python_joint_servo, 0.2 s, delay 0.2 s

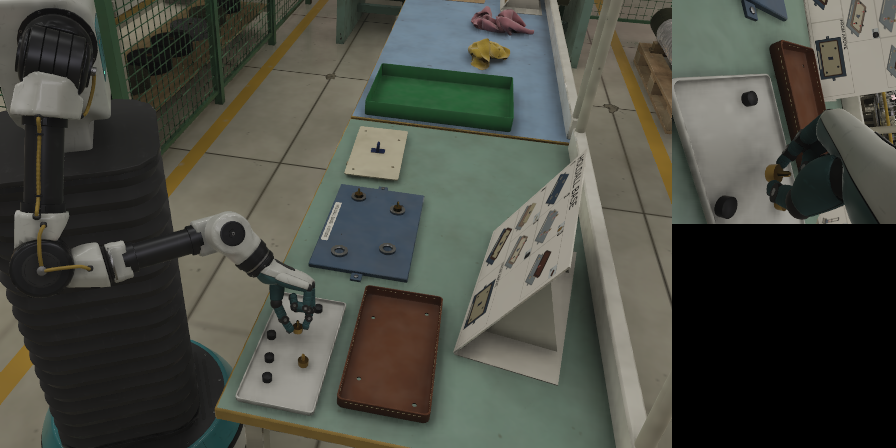R joints -20 28 114 -7 -59 9, 356 -418 843, 1 -46 -89, 100 3 0, 6, tips 15 32 124, 15 62 125, 7 44 67, -9 40 59, -21 40 53. Torso joints 403. Base. Camera 170 -1245 1687, 24 78 -58, 96 -28 3
arm.servo_j([-0.341, 0.487, 1.992, -0.115, -1.031, 0.158])
arm.gripper.move(0.006)
arm.move_thumb(0.015, 0.032, 0.124)
arm.move_index(0.015, 0.062, 0.125)
arm.move_middle(0.007, 0.044, 0.067)
arm.move_ring(-0.009, 0.040, 0.059)
arm.move_little(-0.021, 0.040, 0.053)
torso.move(0.403)
base.move(0.000, 0.000, 0.000)

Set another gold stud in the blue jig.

arm.servo_j([-0.269, 0.427, 2.085, 0.053, -1.065, -0.190])
arm.gripper.move(0.000)
arm.move_thumb(0.016, 0.039, 0.122)
arm.move_index(0.016, 0.055, 0.123)
arm.move_middle(0.007, 0.044, 0.065)
arm.move_ring(-0.010, 0.042, 0.057)
arm.move_little(-0.021, 0.041, 0.052)
base.move(0.000, 0.000, 0.001)
